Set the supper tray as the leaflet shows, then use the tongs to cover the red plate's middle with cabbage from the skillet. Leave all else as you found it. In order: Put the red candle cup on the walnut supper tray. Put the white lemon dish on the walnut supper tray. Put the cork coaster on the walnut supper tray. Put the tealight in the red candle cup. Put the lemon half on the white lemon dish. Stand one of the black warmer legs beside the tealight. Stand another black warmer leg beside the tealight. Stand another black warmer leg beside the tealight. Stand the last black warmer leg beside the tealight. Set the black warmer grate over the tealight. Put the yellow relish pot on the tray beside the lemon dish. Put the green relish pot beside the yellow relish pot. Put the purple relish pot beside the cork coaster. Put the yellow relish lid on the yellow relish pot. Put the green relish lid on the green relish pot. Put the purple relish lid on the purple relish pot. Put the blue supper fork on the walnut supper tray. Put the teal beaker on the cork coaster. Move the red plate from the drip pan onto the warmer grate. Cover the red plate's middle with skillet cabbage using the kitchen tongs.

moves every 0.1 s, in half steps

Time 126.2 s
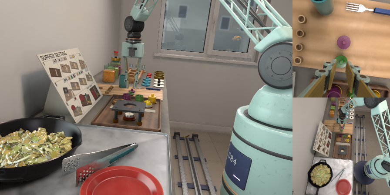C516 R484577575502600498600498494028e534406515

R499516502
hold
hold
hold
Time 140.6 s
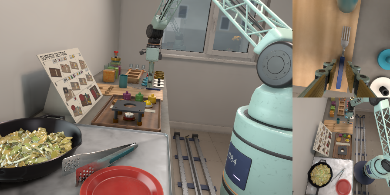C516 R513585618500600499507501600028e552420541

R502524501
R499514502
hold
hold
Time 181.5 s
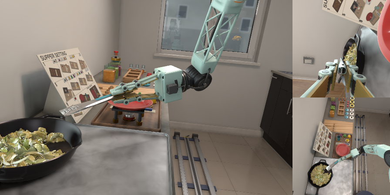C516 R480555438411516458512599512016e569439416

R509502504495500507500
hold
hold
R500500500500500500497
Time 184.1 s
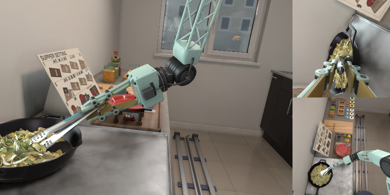C516 R459566421414541469533591526029e551424401

R465516476493500510500
R464512475495500507500
R461506473497500505500
R458504473
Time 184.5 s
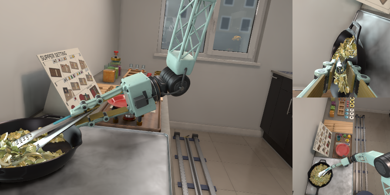C516 R452568416412534467528593522030e545430403

R458504473499500502500
R457502470
R457500470
R461500475
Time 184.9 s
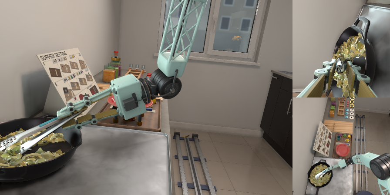C516 R444569410412533467527594522030e538430400

R470502480
R482502487
hold
hold
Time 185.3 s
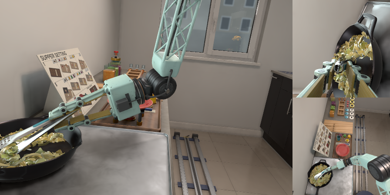C516 R440569408412533467528594522030e535430398

R497500498500500500495
hold
hold
hold
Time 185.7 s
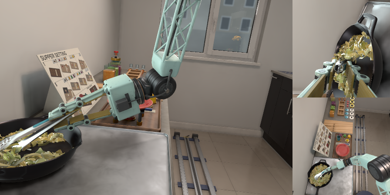C516 R440569408412534468528594522028e535430398

hold
hold
hold
hold
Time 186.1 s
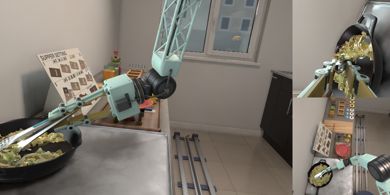C516 R440569408412534468528594522027e535430398

hold
hold
R503496499498500503500
R508490503495500507500
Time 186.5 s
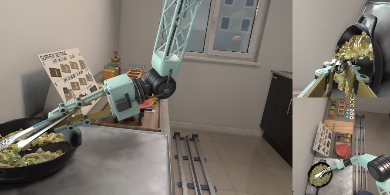C516 R440568408411533468527594522027e535430398

R512486508493498510500
R516480511491498513500
R523474516491500513500
R528464519492500512500
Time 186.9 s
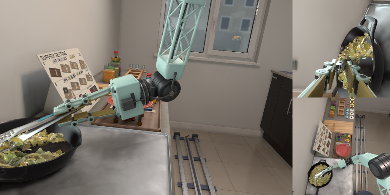C516 R444565410409526466521596517026e539432401

R531458522493500510500
R535458524495500511500
R537460523495500511500
R533464523494498508500
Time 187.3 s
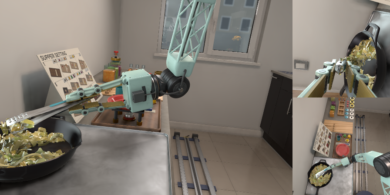C516 R451556415408519466515598513026e546430404

R525470517495498507500
R516480511497500505500
R507490505
R503496502
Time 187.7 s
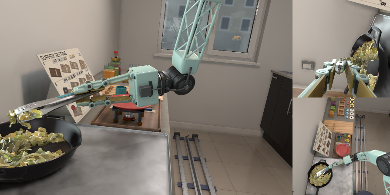C516 R455551417408515465512599511026e550429405

R500500500
hold
R500500500499500502500
hold
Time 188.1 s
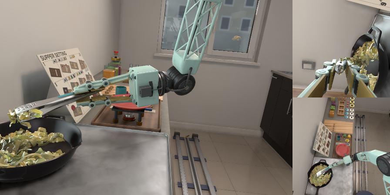C516 R455551417408515465512599511026e550430405

hold
hold
hold
hold
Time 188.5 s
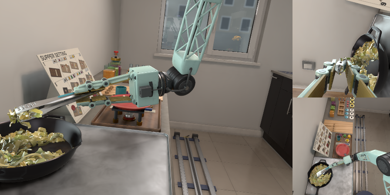C516 R455551418408515465512599511026e550430405

hold
hold
hold
hold
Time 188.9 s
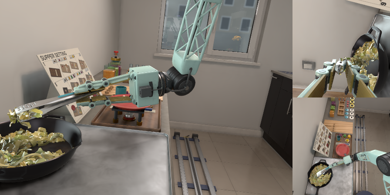C516 R455551417408515465512599511026e550430405

hold
hold
hold
hold
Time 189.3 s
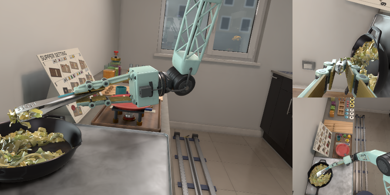C516 R455551417408515465512599511026e550430405

hold
hold
hold
hold
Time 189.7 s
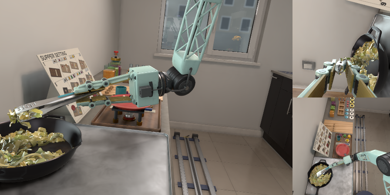C516 R455551417408515465512599511026e550430405

hold
hold
hold
hold
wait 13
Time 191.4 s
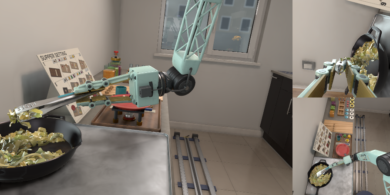C516 R455551417408515465512599511026e550430405

hold
hold
hold
hold
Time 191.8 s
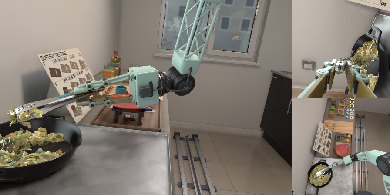C516 R455551417408515465512599511026e550430405

hold
hold
hold
hold
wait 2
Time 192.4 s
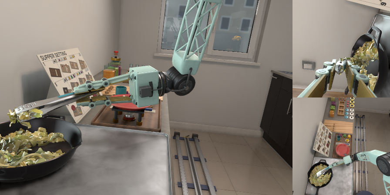C516 R455551417408515465512599511026e550430405

hold
hold
hold
hold
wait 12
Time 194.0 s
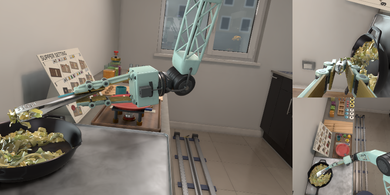C516 R455551417408515465512599511026e550430405

hold
hold
hold
hold
hold
